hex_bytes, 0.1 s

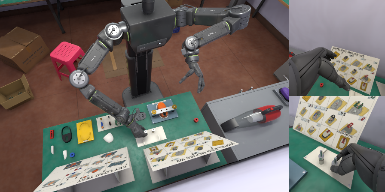R 11 982 311, 46 87 19, 40 0 -92, 6, tips 13 25 104, 13 51 106, 5 37 59, -8 34 53, -18 33 48. L 223 657 436, -42 66 -62, -81 5 59, 81, tips 13 10 103, 18 -89 104, 3 -89 105, -11 -90 102, -24 -88 86. Base. Camera 1028, 0 87 50, 100 0 0

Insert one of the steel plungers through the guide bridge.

85C7A1782800800800FFF800800800800800800800800800800800800800800800800800800800800800000800800800800800800800800800800800800800800800800800800
